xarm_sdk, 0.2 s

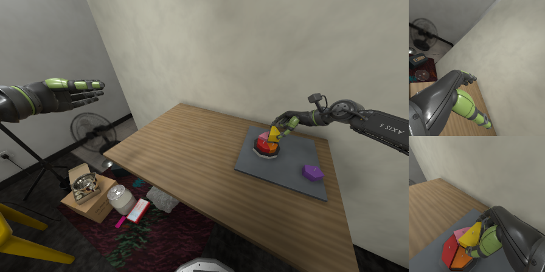R 588 -290 95, 0 57 -82, 100 1 1, 43, tips 15 6 125, 15 83 126, 6 45 63, -10 43 56, -22 42 51. L 466 315 328, 66 -74 -9, -71 -66 23, 96, tips 15 12 123, 21 -106 124, 4 -106 125, -13 -107 122, -28 -104 102. Base. Camera 94 -7 456, 77 5 -63, 6 -100 -1
right.set_servo_cartesian([588.0, -290.3, 94.9, 179.6, -34.5, 90.9])
right.set_gripper_position(385)
right.move_thumb(14.7, 5.6, 124.6)
right.move_index(15.3, 83.5, 125.7)
right.move_middle(6.1, 44.7, 62.5)
right.move_ring(-10.4, 42.5, 55.9)
right.move_little(-21.9, 41.9, 50.9)
left.set_servo_cartesian([466.0, 314.9, 327.8, 112.1, -75.8, 20.3])
left.set_gripper_position(850)
left.move_thumb(15.0, 12.0, 123.1)
left.move_index(21.1, -105.6, 124.2)
left.move_middle(4.0, -106.2, 125.3)
left.move_ring(-12.6, -106.9, 121.5)
left.move_little(-28.1, -104.4, 102.2)
base.move(0.0, 0.0, 0.0)

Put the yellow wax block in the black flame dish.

right.set_servo_cartesian([588.7, -289.3, 89.8, 179.6, -34.5, 91.0])
right.set_gripper_position(248)
right.move_thumb(16.2, 21.5, 123.5)
right.move_index(16.3, 68.8, 124.4)
right.move_middle(6.1, 44.2, 62.7)
right.move_ring(-10.6, 42.8, 55.5)
right.move_little(-21.3, 41.3, 51.1)
left.set_servo_cartesian([466.2, 315.1, 327.6, 111.9, -75.7, 20.4])
base.move(-0.1, 0.2, 0.0)
